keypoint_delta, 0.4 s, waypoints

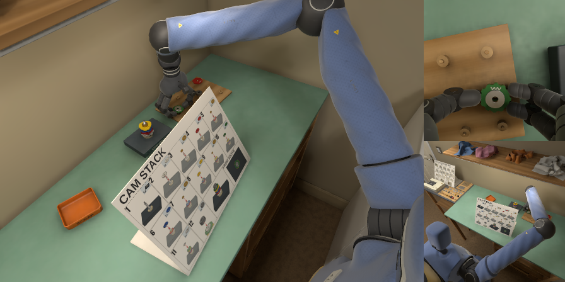R -159 717 798, 0 100 0, -78 0 -62, 37, tips 0 -31 159, 15 28 160, -15 29 160. Base. Camera 738, -3 75 66, 100 3 0

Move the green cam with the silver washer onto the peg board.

R500505500489500491512499509t500507497i500495499m500495499 B500500500
